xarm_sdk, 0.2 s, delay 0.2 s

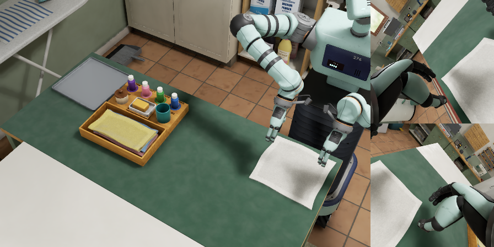R 547 -100 157, 0 0 -100, 100 -1 0, 45, tips 13 11 104, 18 68 105, 4 69 105. L 548 91 157, 0 0 -100, -100 1 0, 44, tips 12 -11 104, 18 -68 105, 4 -68 105. Base. Camera 1554 188 1333, -55 -38 -74, -55 84 -2
right.set_servo_cartesian([546.7, -99.5, 157.1, 179.8, -0.2, 89.5])
right.set_gripper_position(476)
right.move_thumb(12.7, 10.6, 104.1)
right.move_index(18.0, 68.2, 105.1)
right.move_middle(3.6, 68.6, 105.5)
left.set_servo_cartesian([547.7, 91.0, 157.1, -179.9, 0.0, -90.4])
left.set_gripper_position(469)
left.move_thumb(12.5, -11.0, 104.3)
left.move_index(18.0, -67.9, 105.1)
left.move_middle(3.6, -68.2, 105.5)
base.move(0.0, 0.0, 0.0)

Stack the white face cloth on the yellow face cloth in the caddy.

right.set_servo_cartesian([545.6, -100.7, 143.5, 179.8, -0.2, 89.5])
right.set_gripper_position(478)
right.move_thumb(12.8, 10.4, 104.1)
right.move_index(18.0, 68.4, 105.1)
right.move_middle(3.6, 68.4, 105.4)
left.set_servo_cartesian([546.8, 89.9, 143.5, -179.9, 0.0, -90.4])
left.set_gripper_position(471)
left.move_thumb(12.6, -10.8, 104.4)
left.move_index(18.0, -67.6, 105.6)
base.move(-0.1, 0.1, 0.0)
